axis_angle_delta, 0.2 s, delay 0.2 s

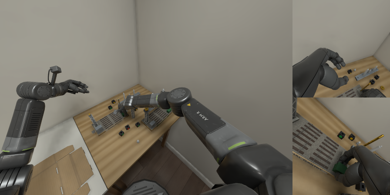R 605 31 34, 0 -1 -100, 87 49 0, 21, tips 15 29 124, 22 65 126, 7 65 127, -10 43 56, -22 42 51. L 621 214 296, 27 -66 -71, -93 -37 0, 26, tips 15 -26 124, 24 -67 125, 6 -67 125, -10 -40 66, -21 -39 60. Base. Head -14 41. Camera 86 -18 660, 72 -18 -67, -24 -97 1

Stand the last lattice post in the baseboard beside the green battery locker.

right position: 0.0 0.9 2.8; rotation: -0.56 0.83 0.03 0.2; gripper: 3.4; thumb: 0.0 -0.7 0.0; index: 0.1 0.6 -0.1; middle: 0.0 0.6 -0.1; ring: 0.0 -0.2 0.5; little: 0.1 -0.1 0.3
left position: 0.0 0.0 0.0; gripper: 2.6; thumb: 0.0 0.0 0.0; index: 0.0 0.0 0.0; middle: 0.0 0.0 0.0; ring: 0.0 0.0 0.0; little: -0.1 0.0 0.0
base: 0.0 0.0 0.0
